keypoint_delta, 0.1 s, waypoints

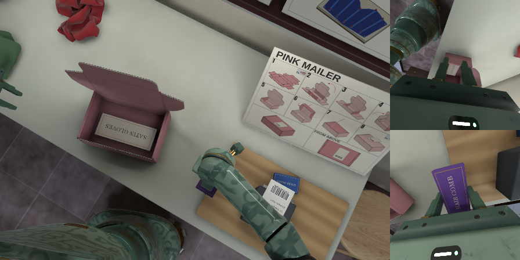R 38 1038 119, 0 100 0, 85 0 -52, 56. L -513 926 321, 32 94 -9, 27 0 96, 31. Base. Camera 1135, -1 97 24, 100 1 0

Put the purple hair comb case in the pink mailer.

R475496510512499502488499501 L500500500 B500500501
